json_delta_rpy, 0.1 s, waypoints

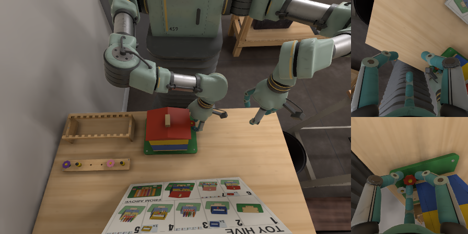R 416 55 40, 8 -23 -97, 76 -62 21, 29, tips 0 -23 146, 19 11 146, -20 11 147. L 436 262 189, 0 1 -100, 92 -40 0, 57, tips 0 37 147, 31 -18 146, -32 -18 147. Base. Camera 734 23 705, -46 -6 -89, -7 100 -3

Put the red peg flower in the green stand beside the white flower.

{"right": {"position": {"x": 0.2, "y": 0.3, "z": 2.7}, "grip": 0.23, "thumb": {"thumb_x": 0.0, "thumb_y": -0.4, "thumb_z": 0.0}, "index": {"index_x": 1.8, "index_y": 0.6, "index_z": 0.0}, "middle": {"middle_x": -1.5, "middle_y": 0.9, "middle_z": -0.1}}, "left": {"position": {"x": 0.2, "y": 0.0, "z": -0.1}, "rotation": {"roll": -0.2, "pitch": -0.5, "yaw": 0.0}, "grip": 0.41, "thumb": {"thumb_x": 0.0, "thumb_y": -0.2, "thumb_z": 0.0}, "index": {"index_x": 0.7, "index_y": 0.1, "index_z": 0.0}, "middle": {"middle_x": 0.1, "middle_y": 0.2, "middle_z": 0.0}}, "base": {"forward": 0.3, "left": -0.3, "turn_left": 0.0}}
